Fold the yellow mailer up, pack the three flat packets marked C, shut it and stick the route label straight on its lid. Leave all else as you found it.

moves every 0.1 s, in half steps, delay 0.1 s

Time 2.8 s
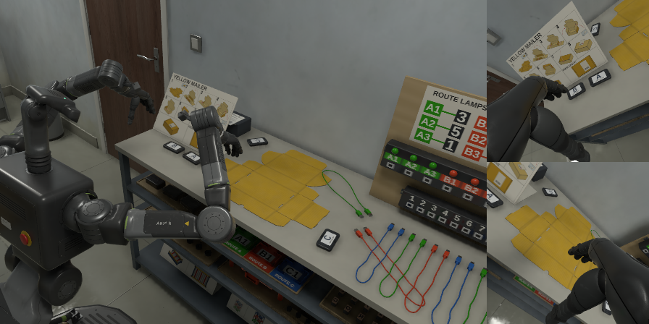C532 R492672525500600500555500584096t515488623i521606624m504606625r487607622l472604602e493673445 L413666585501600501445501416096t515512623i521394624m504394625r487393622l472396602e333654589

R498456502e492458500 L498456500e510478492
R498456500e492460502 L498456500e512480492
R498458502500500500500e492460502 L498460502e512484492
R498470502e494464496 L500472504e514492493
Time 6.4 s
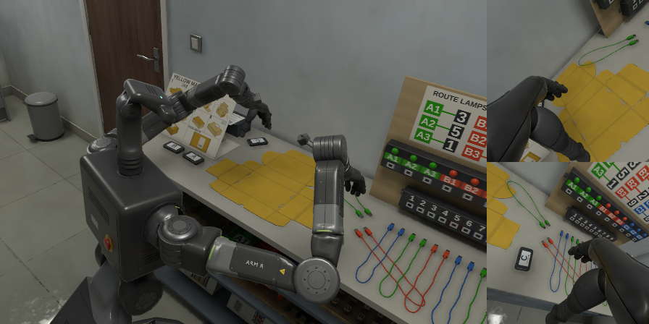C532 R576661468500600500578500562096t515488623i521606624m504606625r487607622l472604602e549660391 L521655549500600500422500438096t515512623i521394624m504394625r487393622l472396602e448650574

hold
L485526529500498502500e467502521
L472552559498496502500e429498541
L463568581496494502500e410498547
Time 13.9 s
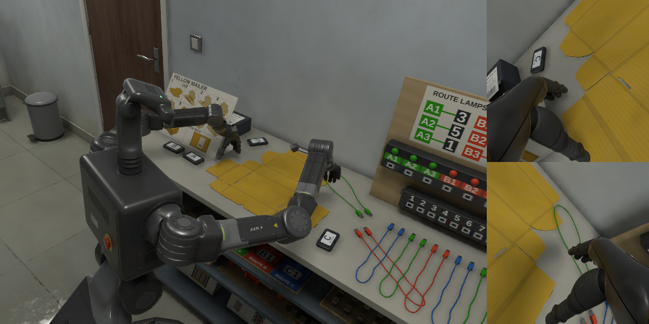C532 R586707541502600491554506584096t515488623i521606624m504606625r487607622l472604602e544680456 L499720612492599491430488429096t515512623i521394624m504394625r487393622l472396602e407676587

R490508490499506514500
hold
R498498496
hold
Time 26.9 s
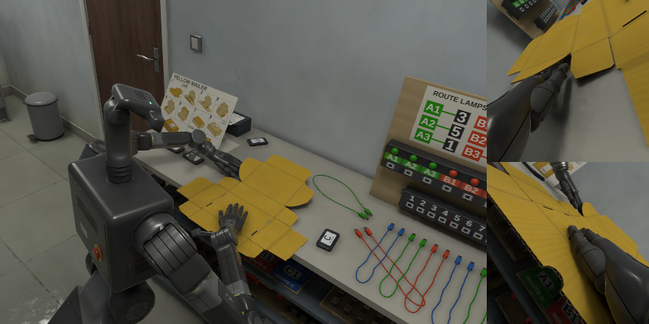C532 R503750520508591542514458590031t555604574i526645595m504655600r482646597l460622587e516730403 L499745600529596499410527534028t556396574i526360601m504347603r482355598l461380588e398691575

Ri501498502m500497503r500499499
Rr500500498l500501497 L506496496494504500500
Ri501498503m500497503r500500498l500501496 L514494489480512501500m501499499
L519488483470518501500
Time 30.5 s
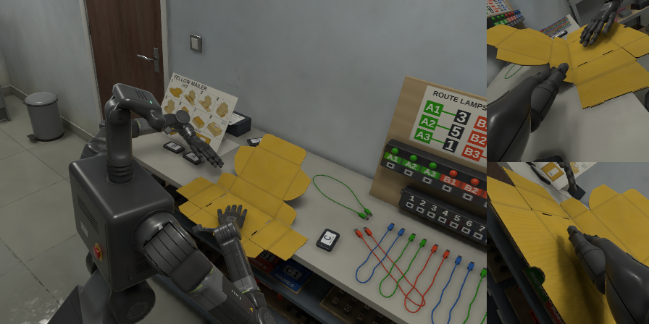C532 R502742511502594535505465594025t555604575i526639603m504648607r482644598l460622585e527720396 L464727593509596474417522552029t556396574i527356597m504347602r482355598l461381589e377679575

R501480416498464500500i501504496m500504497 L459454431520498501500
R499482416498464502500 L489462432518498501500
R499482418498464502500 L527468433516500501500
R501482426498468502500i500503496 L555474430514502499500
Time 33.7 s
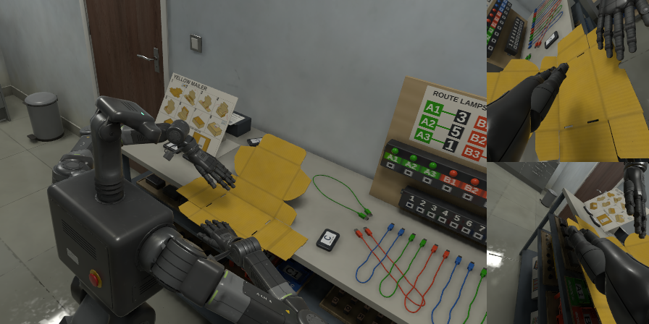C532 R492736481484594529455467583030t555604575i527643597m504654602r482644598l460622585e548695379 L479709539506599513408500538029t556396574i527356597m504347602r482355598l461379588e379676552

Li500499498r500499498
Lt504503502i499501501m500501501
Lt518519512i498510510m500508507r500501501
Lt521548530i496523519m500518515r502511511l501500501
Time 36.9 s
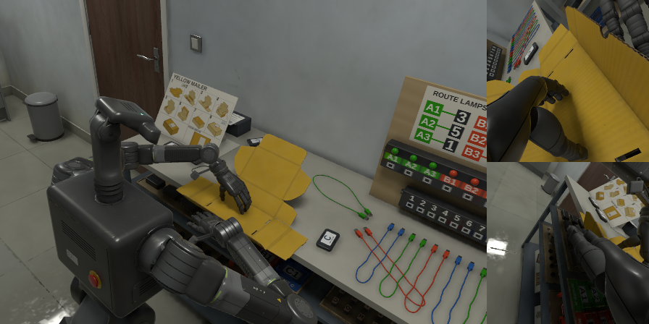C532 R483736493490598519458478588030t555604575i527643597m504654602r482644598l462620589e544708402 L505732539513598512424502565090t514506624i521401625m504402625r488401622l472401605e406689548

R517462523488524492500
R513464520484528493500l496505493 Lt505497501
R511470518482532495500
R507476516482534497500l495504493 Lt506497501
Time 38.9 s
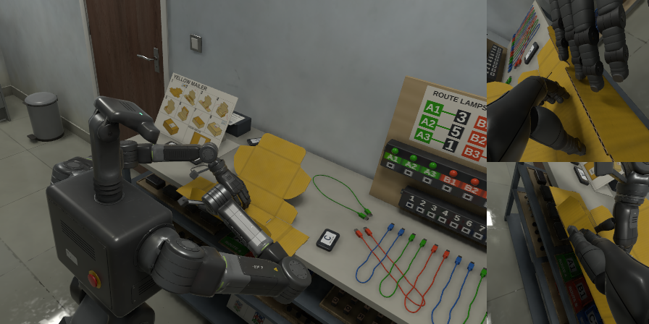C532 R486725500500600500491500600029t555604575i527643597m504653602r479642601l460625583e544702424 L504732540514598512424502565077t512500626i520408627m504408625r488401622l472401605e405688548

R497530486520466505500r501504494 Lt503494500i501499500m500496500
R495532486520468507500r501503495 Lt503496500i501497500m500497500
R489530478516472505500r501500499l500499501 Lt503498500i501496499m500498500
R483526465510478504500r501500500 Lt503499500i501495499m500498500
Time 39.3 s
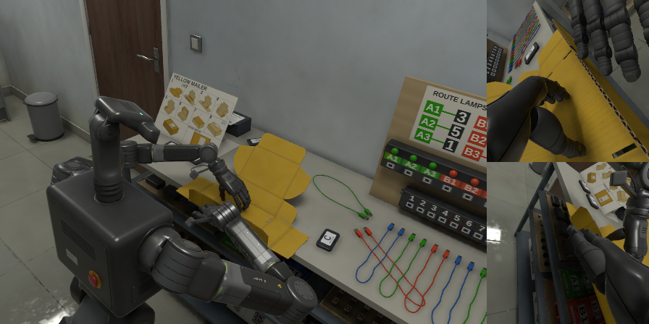C532 R486731497495599514468485593029t555604575i527643597m504653602r481645598l460626582e546705410 L504732540514598512424503565080t512502624i520409626m504404625r488401622l472401605e405688548

R494504452504486504500r501500500
R522470441r501500500l500497504 Lt503498501i500497500
R552444446498498502500l500497503 Lt503499501m500499500
R572442457r500500499l500498502 Li500498500
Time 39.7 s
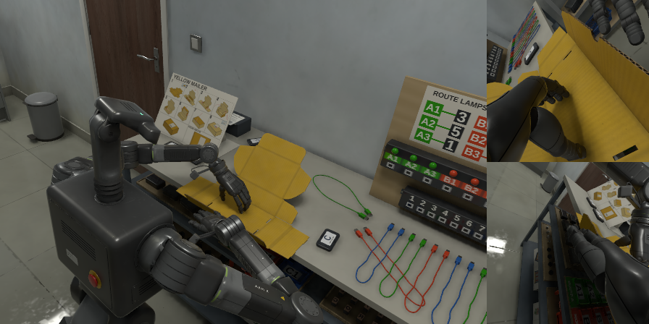C532 R487729486491598520458478588029t555604575i527643597m504653602r483642601l460624584e549699393 L505732540514598512424503565086t512504624i521404626m504403625r488401622l472401605e405688548

R591452473r499500499
R601460484498500500500r499500500l500501499
R608462492498502500500r499505494
R604466494496508502500 Lt503499501
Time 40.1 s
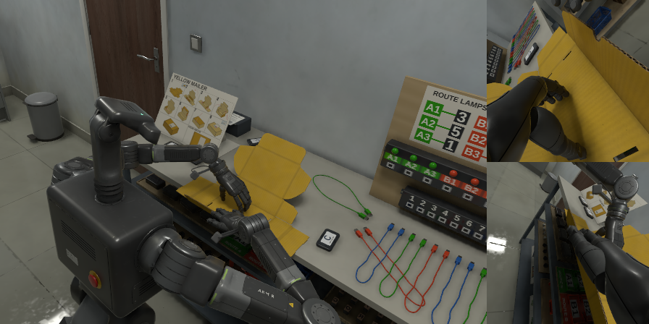C532 R506720481491598519458479588029t555604575i527643597m504653602r483640604l460623585e552685379 L505732539514598512424503565087t512505624i521403626m504402625r488401622l472401605e405688548

R598470494492514502500
R592474493488520504500
R586476493486528505500 Lt503498500
R580478495486534505500 Lt503494501i500501500m500501500
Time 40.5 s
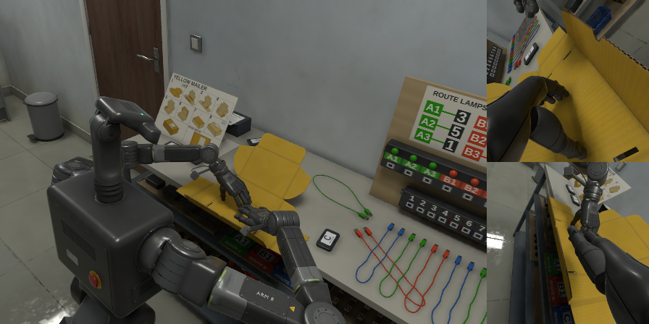C532 R526714479490598515468483593029t555604575i527643597m504653602r482642601l460623585e551679374 L505732539514598512424503565087t512505625i520404626m504402625r488401622l472401605e405688548

R574480501486536505500 Lt503492501i500502500
R570482507486538507500e506484508 Lt503493501i500502500
R563488520488538506500 Lt503495501i500501500
R555492532492538504500 Lt503496501
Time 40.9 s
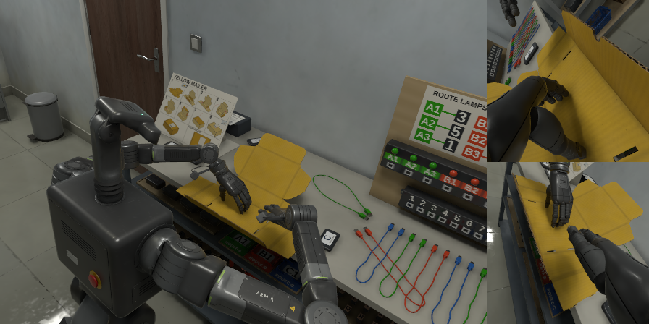C532 R539710478489599509490490599029t555604575i527643597m504653602r482642601l460623585e552677374 L505732539513598512424502565087t512505624i520403625m504403625r488401622l472401605e405688548

R546496542494538502500 Lt503497501i501500500m500499500
R540498549496540502500 Lt503498501
R538498555498540502500
R538498555498540502500
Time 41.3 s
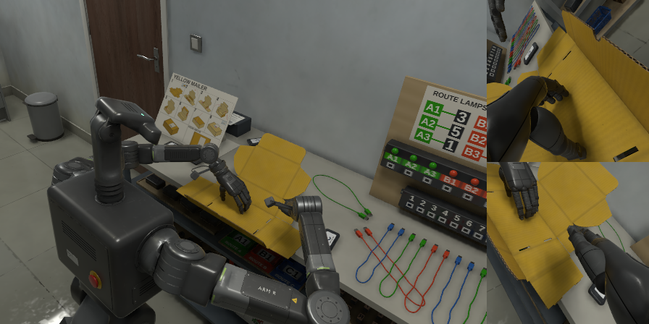C532 R550709487488599507522495597029t555604575i527643597m504653602r482642601l460623585e555679385 L505732539513598512424502565087t512505624i521403625m504402625r488401622l472401605e405688548

R528498541498530502500
R513498522500516500500 Lt503499500i500499500
R502500506500504498500
hold
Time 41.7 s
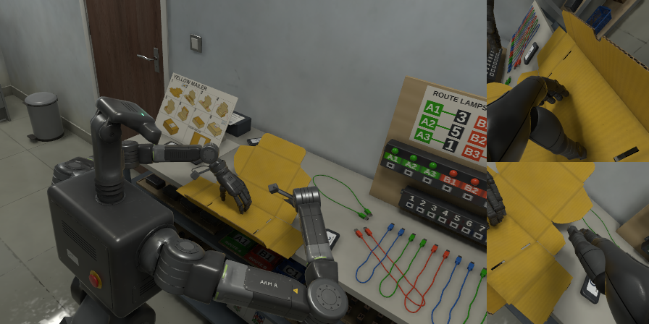C532 R555709494488599509539497592029t555604575i527643597m504653602r482642601l460623585e555680390 L505732539513598512424502565087t512505624i521403625m504402625r488401622l472401605e405688548

hold
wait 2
R496498504
hold
R496498504
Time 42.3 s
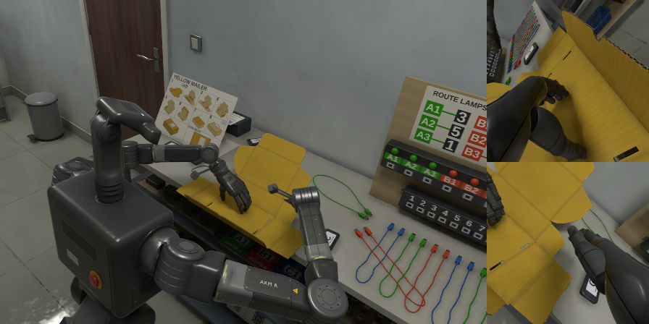C532 R555710494489599509538496592029t555604575i527643597m504653602r482642601l460623585e555680391 L505732539513598512424502565088t512505624i521403625m504402625r488401622l472401605e405689548

hold
hold
Rt504498501i500499502m500500501r500502498
Rt519481511i498491510m500493507r500501498
Rt521453530i496481518m500482515r501494505l502497504
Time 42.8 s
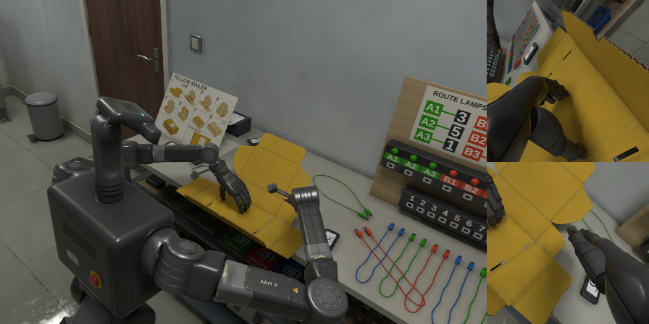C532 R555709494489599508538496592031t558602576i527643598m504654602r482643600l460623585e555680391 L505732539513598512424502565088t512505624i521403625m504402625r488401622l472401605e405689548

Rt499426543i496473521m500466520r503479516l506491510
Rt456412539i497475516m500467515r504475517l510485515
Rt445431520i498483509m500476508r503478512l509486512
Rt460460503i499491504m500486502r502484507l505491507
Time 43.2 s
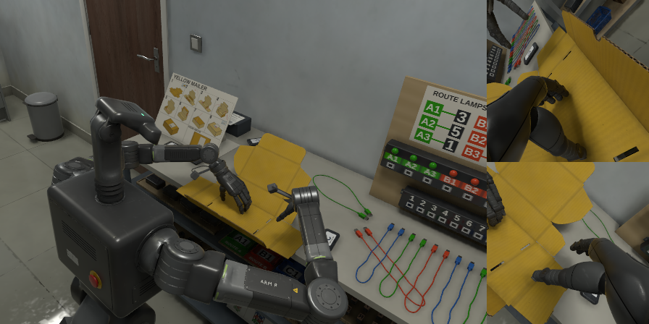C532 R555709494489599509538496592092t537505626i522610622m504613625r486617618l470609599e555680391 L505732539513598512424502565088t512505624i521403625m504402625r488401622l472401605e405689548

Rt484482497r501490504l502497502
Rt490493498l501498501
hold
R500502506t496500500i500497501m500499500r500496500l500500501
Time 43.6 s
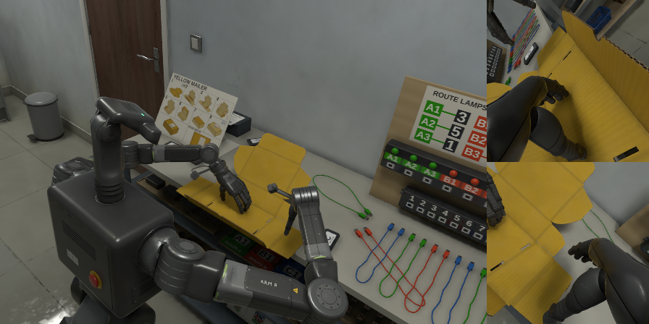C532 R555709494489599509538496592096t516487623i521606624m504606625r487607622l472602604e555680391 L505732539513598512424502565088t512505624i521403625m504402625r488401622l472401605e405689548

R505512514498506502500t499503501m500497500
R507520520496510504500t500505501i500496501m500495500r500496500l500499501
R509522522494510504500t500508502i500494502m500498501r500497500
R509522522494510504500t500502500i500498500m500498500r500499500l500502499
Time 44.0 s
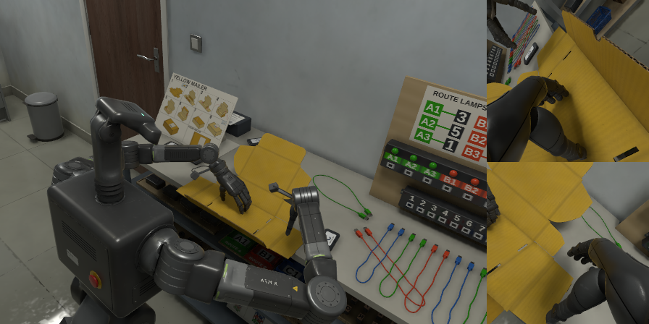C532 R556712496487599507542499591095t515492624i521602625m504603625r487603622l472602604e555681393 L505732539513598512424502565088t512505624i521403625m504402625r488401622l472401605e405689548

R511522522496510504500t500503500i500498500m500499500r500497500l500499501
R509522522496510504500t500513502i500494501m500496500r500495500l500495502
R509522522496510504500t500503500i500503499r500497500l500499500
R509522522494510504500t500502499i500501498m500495500r500496500l500498501
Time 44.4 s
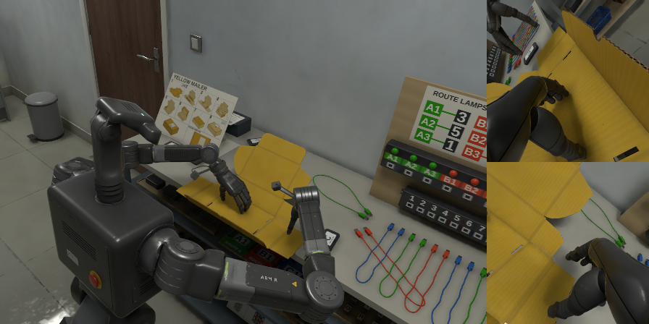C532 R558717501484599505549503587080t515501626i521592628m504600625r487598622l472598605e555683399 L505732539513598512424502565088t512505624i521403625m504402625r488401622l472401605e405688548

R511522522494510504500i500500498m500495500r500496500l500496502
R511520522496510502500t499503499i500496498m500495500r500496500l501493504
R509520522496510502500i500500499m500495500r500496500
R509522522496510504500t500505500i500497500m500495500r500496500l500498501
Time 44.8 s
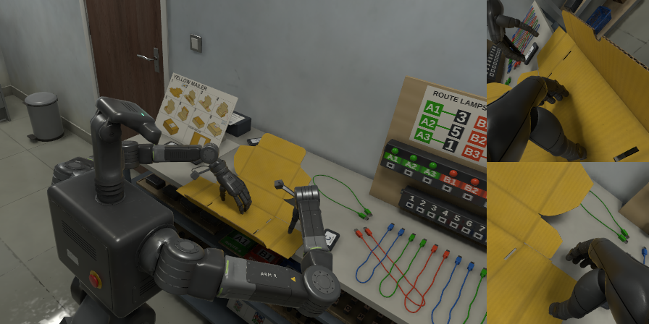C532 R561722505482598503555508583075t515502624i521592625m504593625r487593622l473593608e555685405 L505732539513598512424502565088t512505624i521403625m504402625r488401622l472401605e405688548

R509522524496510504500i500496500m500495500r500495500l500497501
R515524529496510502500t500504500m500495500r500495500l500497501
R522526549496506502500i500496500r500496500
R518526565498504500500t500511500i500496500m500498500r500497500l500498500
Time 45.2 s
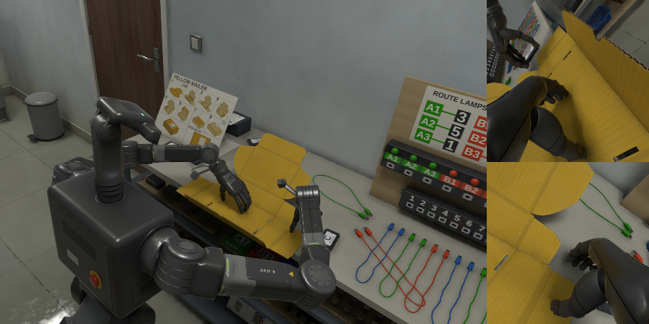C532 R564727510479598501560512579066t515506624i521588626m504587625r487588622l473589609e554686410 L505732539513598512424502565088t512505624i521403625m504402625r488401622l472401605e405688548

R499520568500502500500t500502500i500499500r500499500l500499500e485500567
R476506553t500502500i500499500m500499500r500498500l500498500
R459488526t500497500i500499500m500498500l500499500
R452476496t500500501i500501500m499500500r500498500l500498500
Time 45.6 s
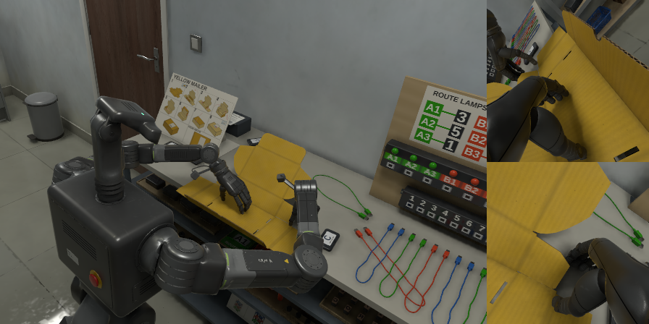C532 R563730522478598501561513579060t515511624i521585626m504586625r487585622l473587609e551687423 L505732539513598512424502565088t512505624i521402625m504402625r488401622l472401605e405688548

R451462474t500505500i500498500m500499500
R449458468t500501500i500499500m500499500
R441462478t500502500r500496500l500497500
R436468494502500498500t501512499i500493500m500496500
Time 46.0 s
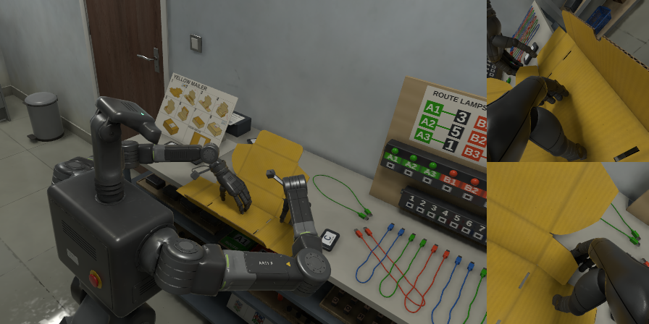C532 R551722517479598502561512578057t515513624i520585625m504585625r488583622l473584609e552686419 L505732539513598512424502565088t512506624i521402625m504402625r488401622l472401605e405688548

R438478510506500494500t502526495i500486499m500493499
R443490524508502494500t502524495i500487499m500493499
R445498540508506494500t502527491i500481497m500487498r500499500l500499500
R454508554506508496500t501514496i501486498r500493500l500493500e482506553
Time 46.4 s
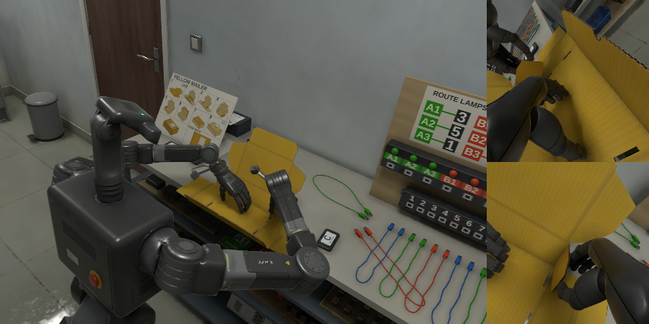C532 R541720520482598506563506578024t517537620i520573625m504577625r488580622l473582609e552686421 L505732539513598512424502565088t512506624i521402625m504402625r488401622l472401605e405688548

R466518559502510498500t498479505i501504501m500499501r500495500l500495500
R480526557500512500500i501513503l500497500
R488530550498512502500t498478505i501513502r500499500
R493528538498508500500i501508501
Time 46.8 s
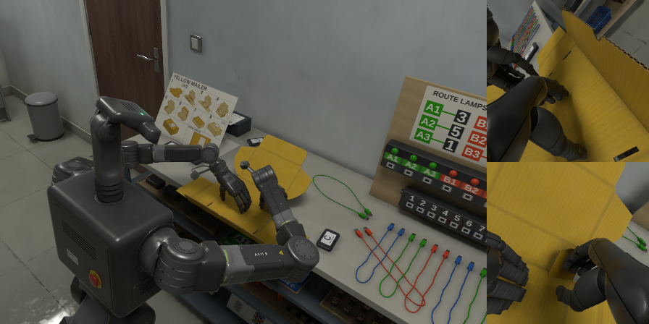C532 R535725532484598508569505572037t515522624i521575626m504573625r488575622l473577609e546689434 L505732539513598512424502565088t512505624i521402625m504402625r488401622l472401605e405688548

R499516520500504500500
R496498498500502500500
R485472477498500502500i500501500
R477448465494500504500
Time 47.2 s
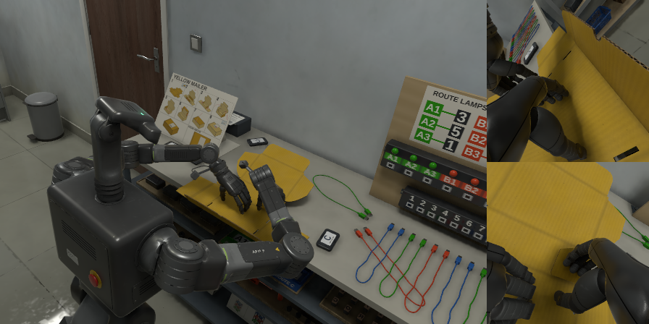C532 R534725533483598508571506571042t515519624i522579626m504574625r488574622l473577609e545689436 L505732539513598512424502565088t512505624i521402625m504402625r488401622l472401605e405688548

R483428465490500508500i500498499
R495424464488496510500i500497499m500501500r500501500
R504438460496492504500e521468473
R510464452506486498500t500499500m500501500l500501500e526486447
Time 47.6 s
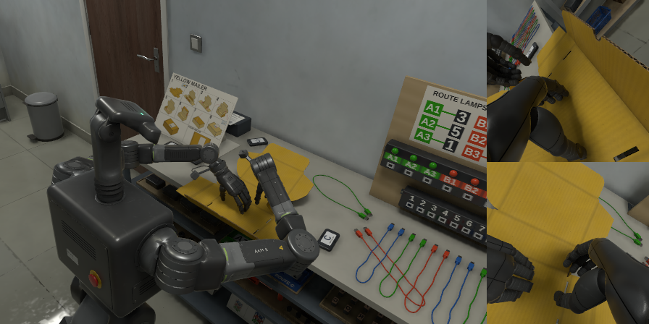C532 R532712526478598502569513571041t515519624i522576625m504574625r488575622l473577609e547684435 L505732539513598512424502565088t512505624i521402625m504402625r488401622l472401605e405688548

R514484445518482491500e529502419
R516496443524480487500m500501500r500501500e524516405
R516500441525480485500e520518397
R514502443525480485500t500499500i500501500m500501500r500501500l500501500e514514395
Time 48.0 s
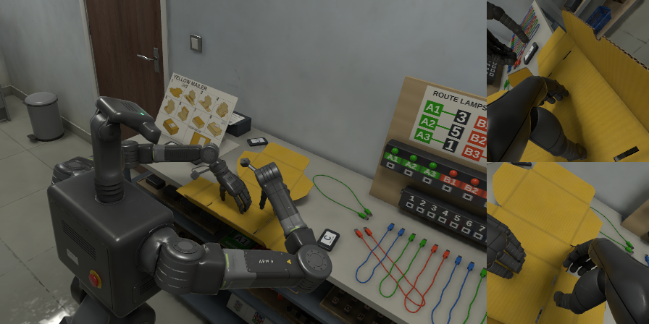C532 R535709514486598515559496581042t515519624i521576625m504575625r488576622l473578609e553684415 L505732539513598512424502565088t512505624i521402625m504402625r488401622l472401605e405688548

R514502441525480485500
R512500452522482489500
R505500474512490494500
R500500494
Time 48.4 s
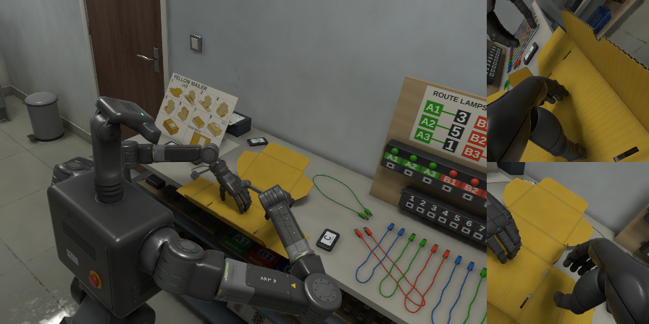C532 R538710505491596527548480585043t515518624i521576625m504576625r488576622l473578609e555686399 L505732539513598512424502565088t512506624i520402625m504402625r488401622l472401605e405688548

hold
hold
R509502478498488502500t500498500i499501500m500502500r500502500l500502500
R516504453500476502500t500497500i499502500r500503500
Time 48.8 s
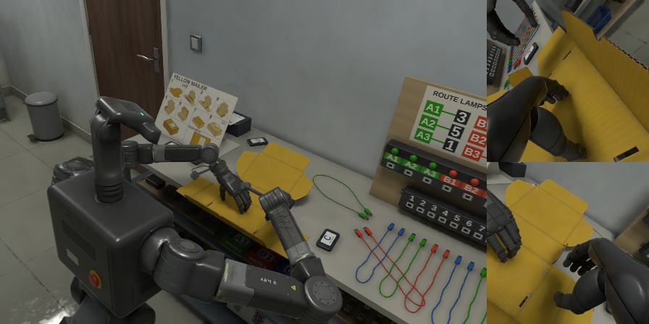C532 R538710504490596527546480587044t515517624i521577625m504577625r488577622l473579609e554685395 L505732539513598512424502565088t512505624i520402625m504402625r488401622l472401605e405688548

R512510438512474498500m500502500l500502500
R496518438524480493500t500498500i500502500m500502500r500502500l500502500
R484524439530486491500
R482524441534488489500t500499500r500501500
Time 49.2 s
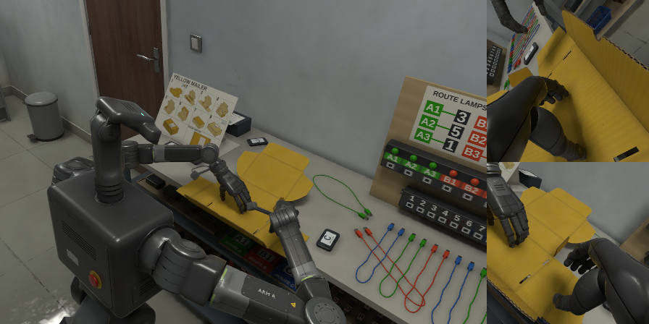C532 R539713493489593536533469589049t515515624i521579625m504579625r487580622l472581609e552683379 L505732539513598512424502565088t512506624i520402625m504402625r488401622l472401605e405688548

R482522447532490491500i500501500m500501500l500501500
R482522453528490491500
R482520459524490493500t500499500r500501500
R483522465516492495500
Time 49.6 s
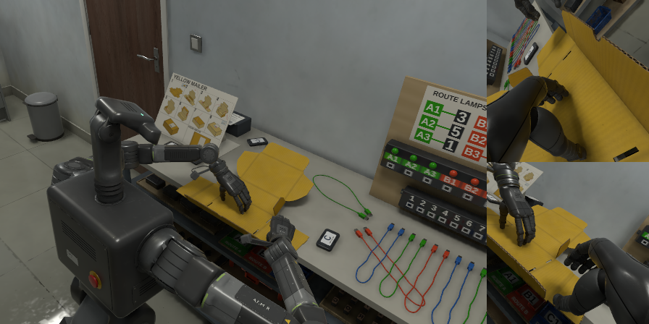C532 R536717481492583556523447582051t515514624i521580625m504580625r487580622l472583609e545678358 L505732539513598512424502565088t512506624i520402625m504402625r488401622l472401605e405688548

R483524471510496498500
R483524477508496498500e483502477
R483526477508496498500e481508477
R473540475
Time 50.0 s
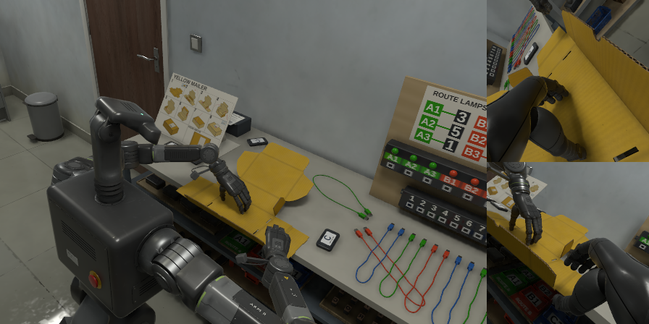C532 R532722475492579561519441578051t515514624i521580625m504580625r487581622l472583609e541678353 L505732539513598512424502565088t512505624i520402625m504402625r488401622l472401605e405688548

R463556475i500501500
R468550497
R483534523496502500500
R497510538492502500500t500498500i500501500m500502500r500501500l500502500
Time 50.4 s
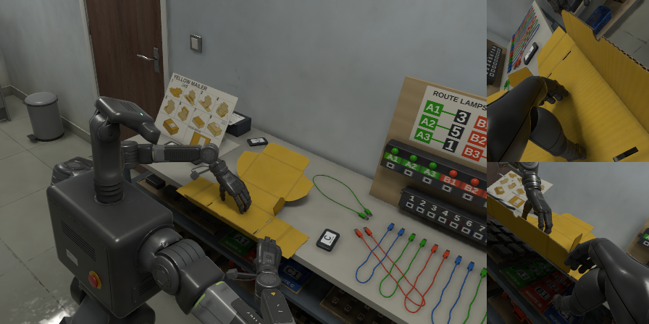C532 R527730473492578562519440578052t515514624i521580625m504580625r487581622l472583609e537685350 L505733539514598512424502565088t512505624i520402625m504402625r488401622l472401605e405688548

R507494538486500501500e532492541
R515486537484500501500
R519476535482504503500t500498500i500502500m500503500r500502500l500501500
R514470540476506505500m500504500r500502500l500501500
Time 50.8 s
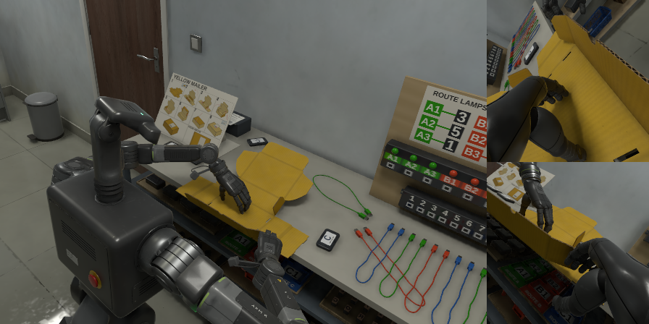C532 R529729481492584554521448583055t514512624i521582625m504581625r487582622l472585609e544684360 L505733540514598512424503565090t511507623i520402625m504402625r488401622l472401605e405688548

R506468546472504505500e532498563
R494468550466502505500t501498500i500502500m500505500r500502500l500502500e531512577
R484472549462502507500e531514589
R472476545464504507500t500496500i500505500m500503500r500504500l500503500
